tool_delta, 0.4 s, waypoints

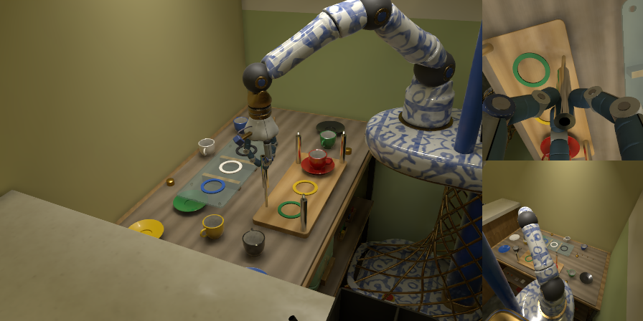R 18 648 1013, 2 100 0, -31 0 95, 11, tips 0 -12 145, 10 10 146, -14 3 145. Base. Camera 839, -4 53 85, 100 7 0

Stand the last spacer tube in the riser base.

R501500561500500500489t499512493i482484487m524497487 B500500500
